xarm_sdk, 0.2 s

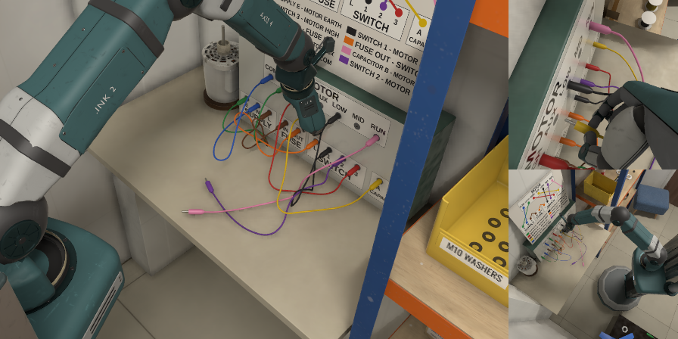R 668 -249 977, 66 28 -69, -47 -56 -68, 0, tips 17 34 107, 19 55 110, 7 45 62. Base. Camera -258 -393 1717, 69 19 -70, 27 -96 1
arm.set_servo_cartesian([667.8, -248.7, 977.0, -135.5, -13.7, -53.3])
arm.set_gripper_position(4)
arm.move_thumb(17.2, 34.4, 106.8)
arm.move_index(19.1, 54.6, 109.6)
arm.move_middle(6.6, 45.1, 61.6)
base.move(0.0, 0.0, 0.0)

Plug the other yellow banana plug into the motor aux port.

arm.set_servo_cartesian([671.8, -249.4, 977.9, -135.7, -16.0, -49.5])
arm.set_gripper_position(0)
arm.move_thumb(18.1, 44.6, 101.7)
arm.move_index(20.8, 43.6, 102.7)
arm.move_middle(6.6, 45.1, 61.5)
base.move(0.2, 0.0, 0.0)
